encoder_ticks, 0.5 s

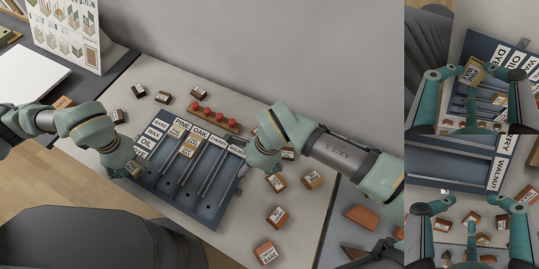R joints 111 73 -124 123 -118 89 -111, 373 -377 73, 0 1 -100, 69 -73 -1, 67, tips 0 -41 146, 36 20 146, -36 21 147. L joints 69 12 -75 119 -153 135 75, 351 -17 73, -3 -5 -100, 92 38 -4, 46, tips 0 34 147, 20 -13 145, -30 -19 147. Torso joints 389. Base. Camera 163 -249 655, 46 5 -88, 6 -100 -2
3314,2876,635,3449,700,3060,787,67,0,-41,146,36,20,146,-36,21,147,2828,2179,1197,3404,302,3581,2899,46,0,34,147,20,-13,145,-30,-19,147,389,0,0,2048

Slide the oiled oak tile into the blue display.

3345,3013,603,3397,658,3102,689,67,0,-41,146,37,20,146,-37,21,147,2830,2132,1149,3385,324,3514,3116,31,0,21,143,14,-9,142,-17,-4,142,389,0,0,2048
